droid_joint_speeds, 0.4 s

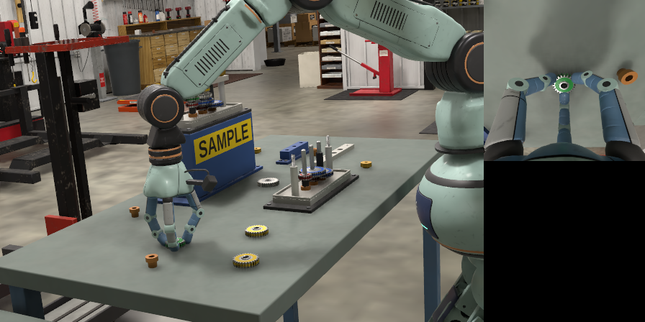R joints -23 48 74 -4 50 -11, 545 246 14, 0 1 -100, 81 59 0, 27, tips 0 -22 146, 19 10 146, -19 11 146. Torso joints 272. Base. Camera 262 1411 438, 12 -96 -23, -99 -11 -8

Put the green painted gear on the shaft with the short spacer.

[0.03, -0.23, 0.24, 0.01, -0.02, -0.04, 0.92, 0.000, 0.006, -0.004, -0.004, -0.002, -0.004, 0.004, -0.002, -0.004, 0.000, 0.000, 0.000, 0.000]
